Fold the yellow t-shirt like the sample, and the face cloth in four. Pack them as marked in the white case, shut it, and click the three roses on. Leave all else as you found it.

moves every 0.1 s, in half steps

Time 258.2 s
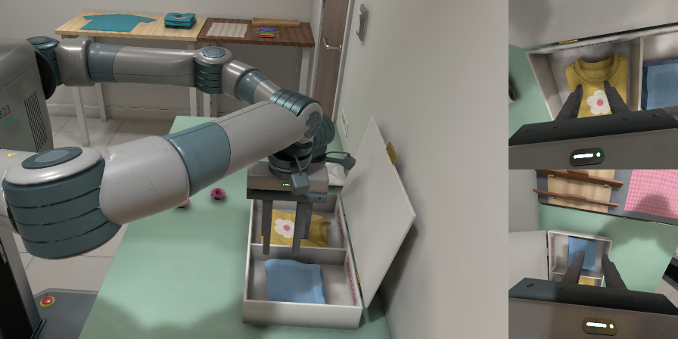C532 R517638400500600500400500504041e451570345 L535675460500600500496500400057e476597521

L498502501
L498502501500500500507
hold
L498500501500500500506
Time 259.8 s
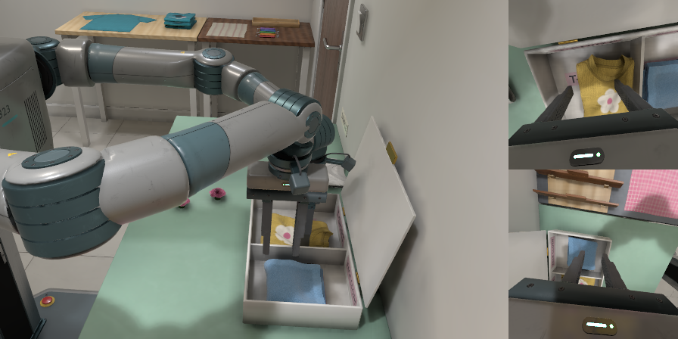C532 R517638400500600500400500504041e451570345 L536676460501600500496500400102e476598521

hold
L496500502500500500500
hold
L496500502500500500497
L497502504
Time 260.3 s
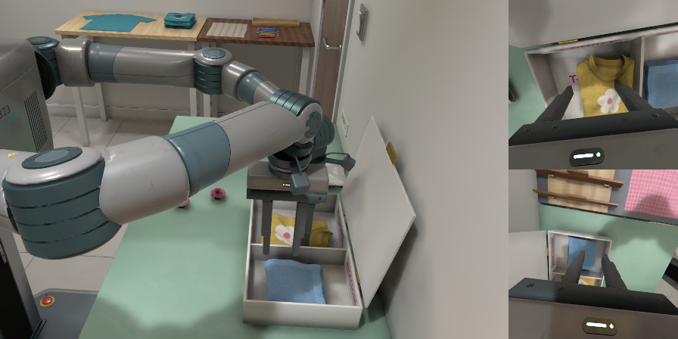C532 R517638400500600500400500504041e451570345 L536676460501600499496499400099e476598522

L497500508
L497500512
L498500514503500501495
L499500516
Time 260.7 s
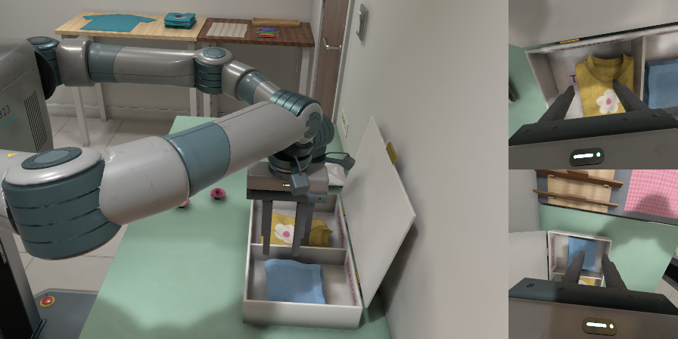C532 R517638400500600500400500504041e451570345 L536676461501600499496499400094e476598523

L499500516
L499500516
L498500514502500499495
L498500514
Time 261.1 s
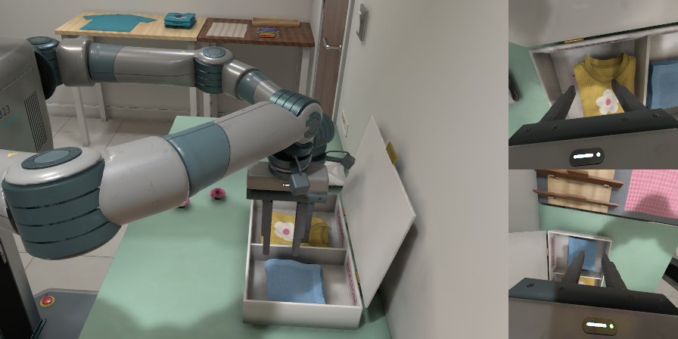C532 R517638400500600500400500504041e451570345 L536676462500600500496500400089e476598524

L499500516500500500497
L497500517
L497500517
L497500512503500501500
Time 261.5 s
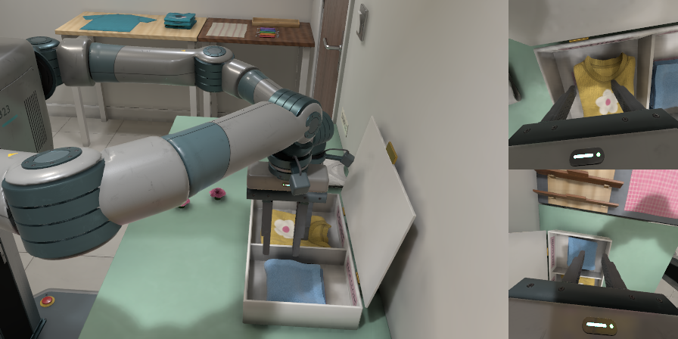C532 R517638400500600500400500504041e451570345 L536676464500600499496499400086e476598526

hold
hold
hold
L497486504
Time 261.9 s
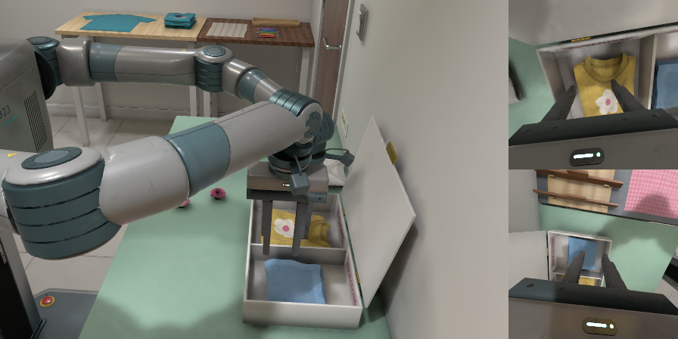C532 R517638400500600500400500504041e451570345 L536676465500600500496500400086e476598526

L497472504
L497450504
L496434502
L496418500
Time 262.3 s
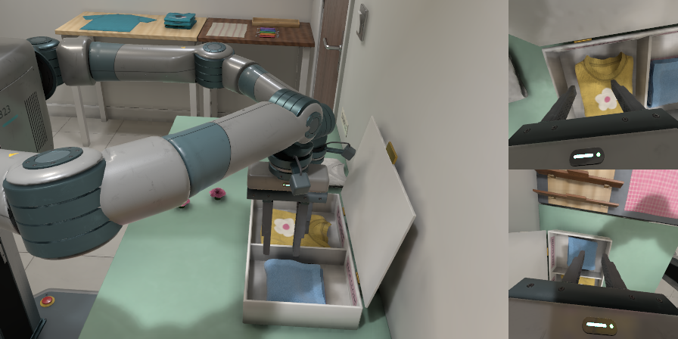C532 R517638400500600500400500504041e451570345 L536670465500600500496500400086e476595526

L493410499500500500506e498448492
L486412498e496450497
L479418497
L471434496
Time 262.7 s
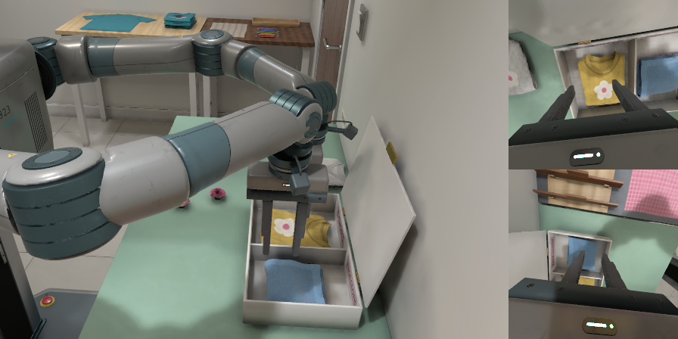C532 R517638400500600500400500504041e451571345 L534657465500600500496500400092e476587527

L471448496
L479468497
L488482499500500500503
hold
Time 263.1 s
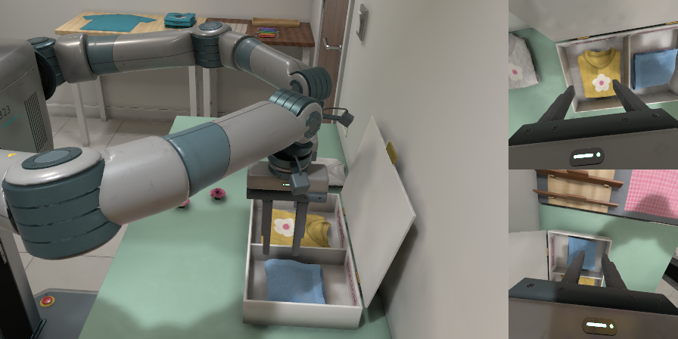C532 R517638400500600500400500504041e451571345 L531651464500600500496500400095e475583529

hold
hold
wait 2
R500488504501500497497 L487498510500500500497
R502476508500500496500 L475496521
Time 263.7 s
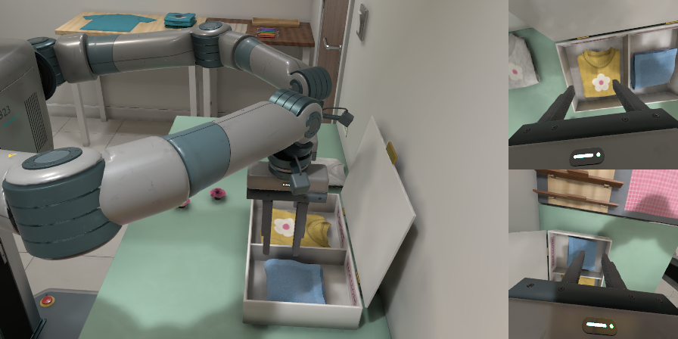C532 R517638400500600500400500504039e451571345 L531651464500600501496501400092e475583529

R505460515500500491500 L460494537
R508448521500500487500 L447492547500500500497
R513438527499500483500 L435492560
R517432532500500480496 L426494564e479492592
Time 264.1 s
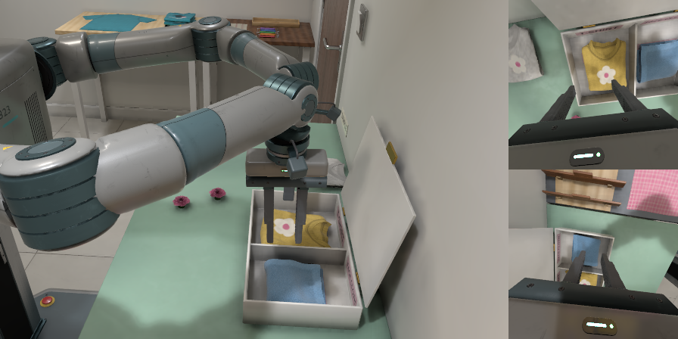C532 R518632403506600500400506504038e450567345 L524650470500600501496501400089e474582539

R523428535499500479500 L423494567e476490593
R529426537499500479500 L419494567498500501495
R535426541500500476500 L419496567
R539426546500500476496 L418496565498500501497
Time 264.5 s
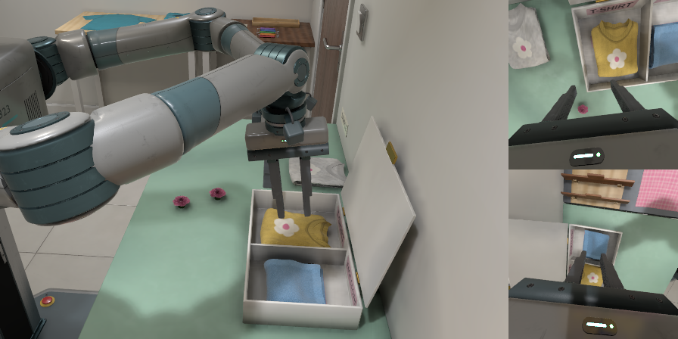C532 R523620408518598499402518504034e450561349 L512649481501600500496500400084e470580555

R546428551499500474500 L417498564
R553428555499500474497 L417498559501500502500
R557434559499500474500 L423498552
R562438561500500476497 L428500545501500502496e472498553
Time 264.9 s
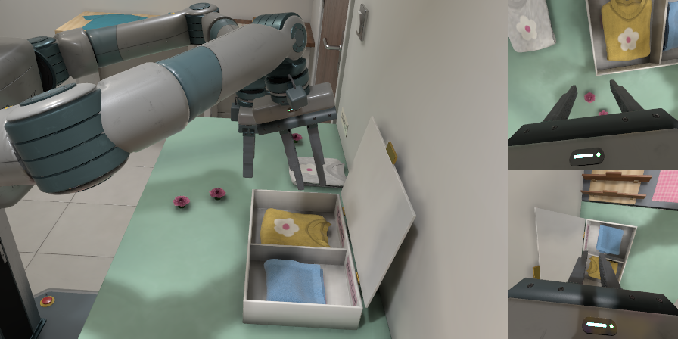C532 R531610416531595499405531504027e452556355 L500649490501600500496500400081e464580568

R565444562500500478500 L438502536e475498545
R569450562500500482500 L444504531e477498540
R572456563499500485500 L449508528
R576460561499500485495 L453510527501500502496
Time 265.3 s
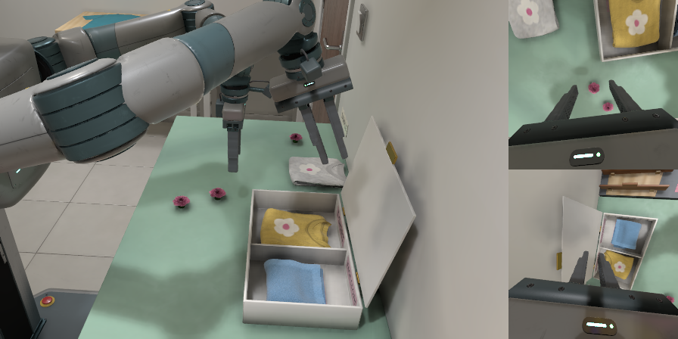C532 R542602425540592498408540504024e456553367 L491650496501600500496500400077e460580575

R579466560499500483500 L454512524
R583472554500500482500 L455514521
R582482543499500485500 L456516519
R579490531501500488500 L459520515500500500497
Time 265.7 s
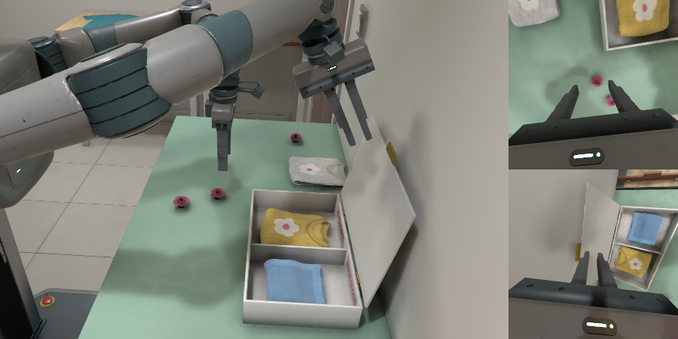C532 R555597434547588498412547504019e460554380 L485652500500600500496500400073e457581580

R569500518 L465518510
R554506512 L471516505
R533506504
R516502501
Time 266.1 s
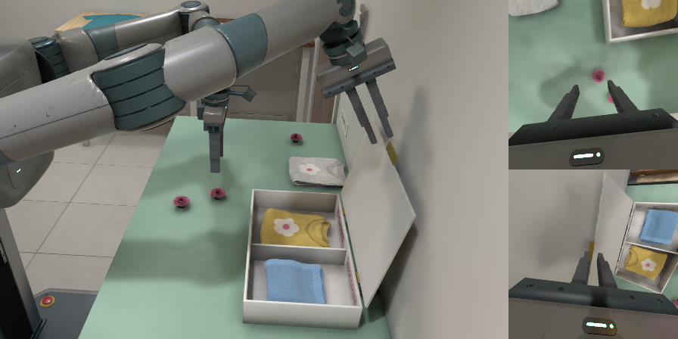C532 R565598437549587498413549504019e463557390 L480655501500600500496500400070e456583582

hold
hold
L497498499
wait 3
R496498497 L498498496
hold
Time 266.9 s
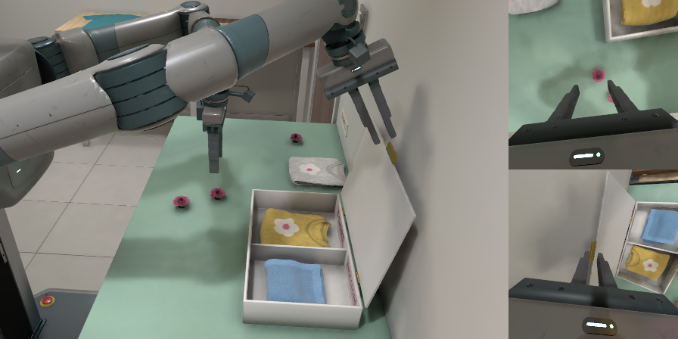C532 R566598437550587498413550504019e463557391 L480656501500600500496500400070e456583583

hold
R498500496
R501504497
R504508498
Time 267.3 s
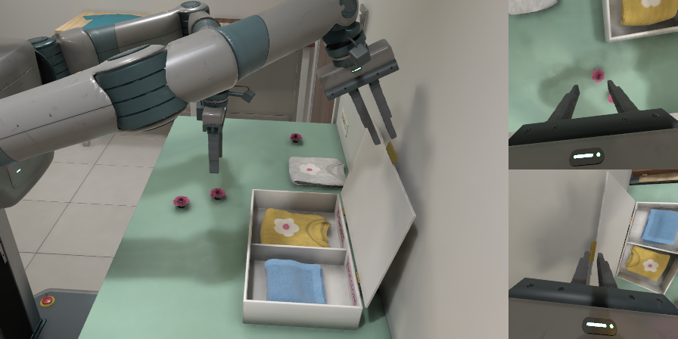C532 R566598437550587498413550504019e463557391 L480656501500600500496500400070e456583582

R504512498
R504512498
R504512498
R505512497499500498500
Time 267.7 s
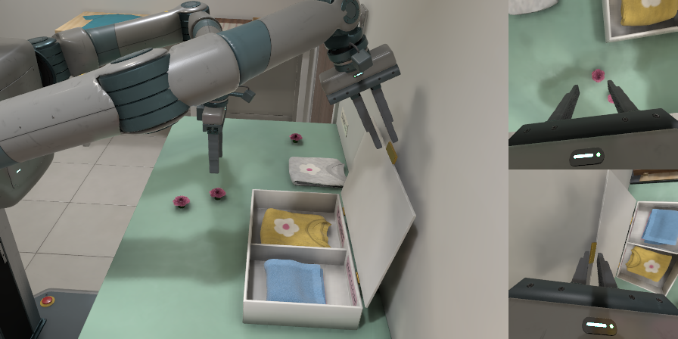C532 R567601437550587498413550504019e464559392 L480656501500600500496500400070e456583582

R505512497
R505512497
R504512498
R504512498
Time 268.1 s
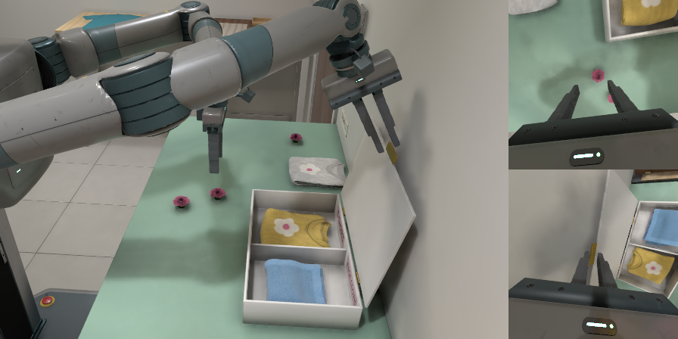C532 R569603437550587498414550504019e464560392 L480656501500600500496500400070e456583582

R504512498
R505512497
R506512499
R506512499
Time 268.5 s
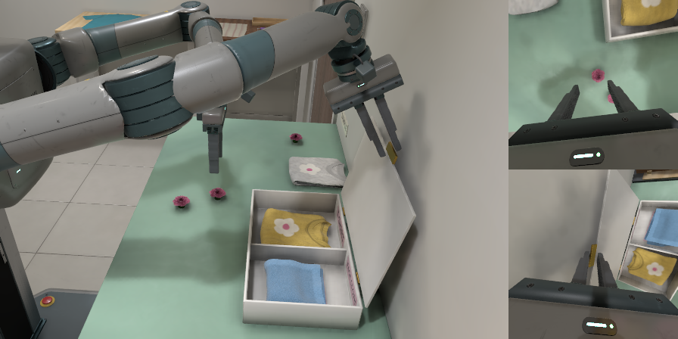C532 R570605437550586498414550504019e465561393 L480656501500600500496500400070e456583582

R505512497
R504510498
hold
hold
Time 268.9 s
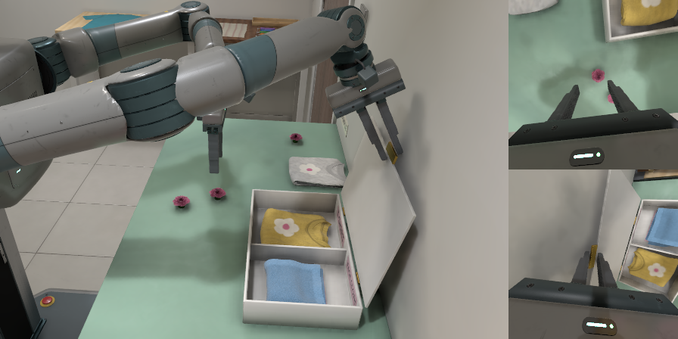C532 R571607437550586498414550504019e465563394 L480656501500600500496500400070e456583582

hold
R496498497
hold
hold
R496498495
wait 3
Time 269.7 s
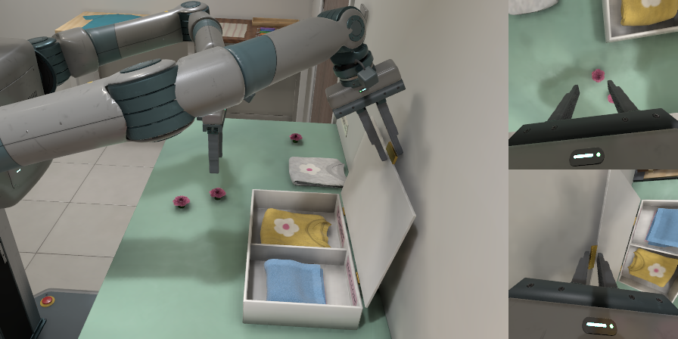C532 R571607437550586498414550504019e465563393 L480656501500600500496500400070e456583582

hold
R487496500
R479494501
R465492501
R454492502e488480466
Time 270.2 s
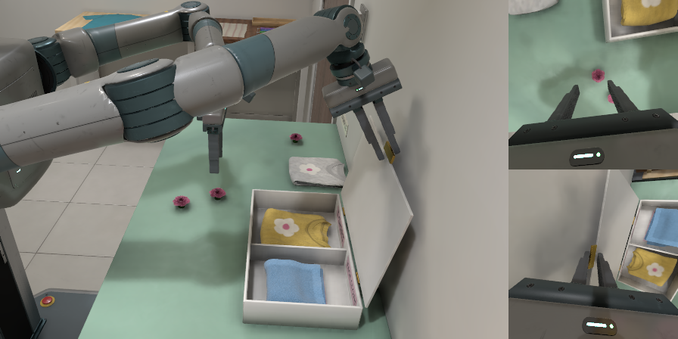C532 R569606437550586498414550504020e465562391 L480656501500600500496500400070e456583582

R445494500499498498500
R438496501499498498497
R436498500
R434500500502500499500
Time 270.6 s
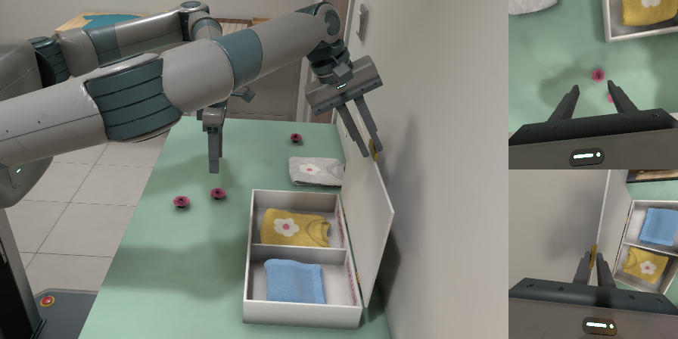C532 R560606438552586498414552503017e462557383 L480656501500600500496500400070e456583582

R433502499
R433504499
R433508499499500498500
R436510500499500498500
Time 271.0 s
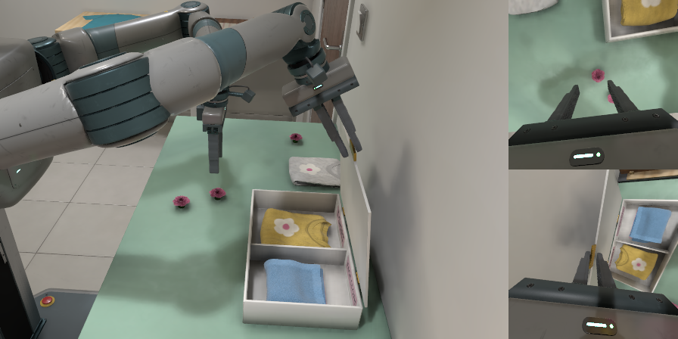C532 R550607438552585498415552503017e459555375 L480656501500600500496500400070e456583582

R436512500499500498497
R436514500499500498496
R436518500
R438520501502500499500
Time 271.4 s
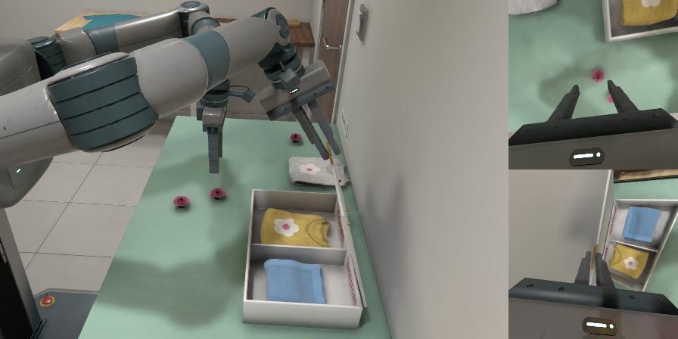C532 R541609438554584497416554503013e456553369 L480656501500600500496500400070e456583582

R440522500502500499500
R441524501501500497500
R443528501499500494500
R443528501500500491500
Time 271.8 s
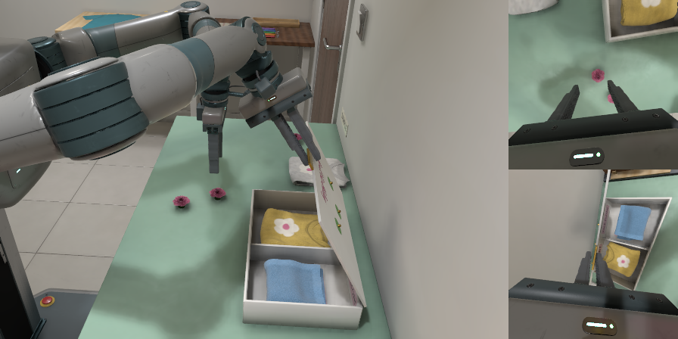C532 R532613439555583498417555503013e455553365 L480656501500600500496500400070e456583582

R449528500499500489500
R455526499501500488500
R462524500499500489500e497502488
R469520499500500491500
